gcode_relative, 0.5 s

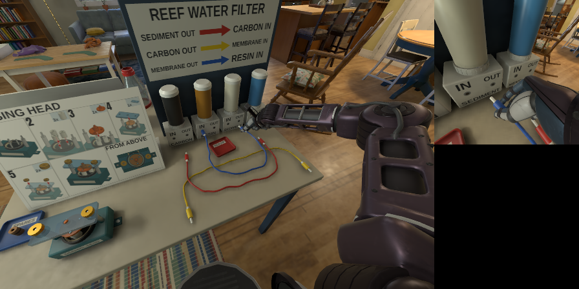R 623 -265 43, 25 47 -85, 75 -65 -14, 8, tips 16 25 106, 18 48 106, 2 42 100, -8 32 49, -17 32 46. Base. Camera 132 -24 499, 67 -15 -72, -23 -97 0

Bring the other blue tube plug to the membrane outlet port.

G91 G1 X12.8 Y-100.9 Z3.6 A-0.8 B3.4 C-10.6 S0.0
M100 (thumb) 0.9 -0.1 -1.2
